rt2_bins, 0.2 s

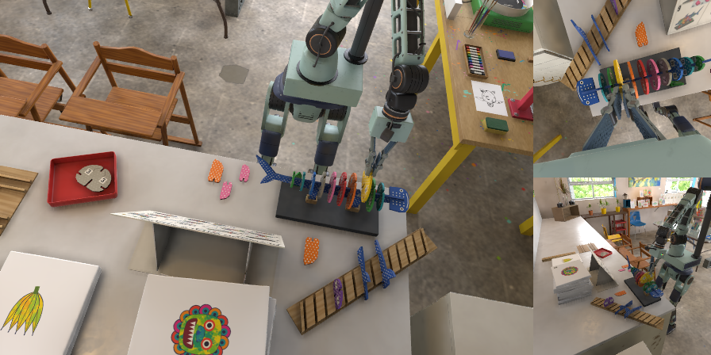R 453 183 228, 27 -1 -96, -2 -100 1, 5. Base. Camera 1120 -94 1100, -55 -1 -83, -15 98 9

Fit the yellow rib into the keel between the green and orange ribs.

0 129 128 126 128 131 128 255 128 128 128
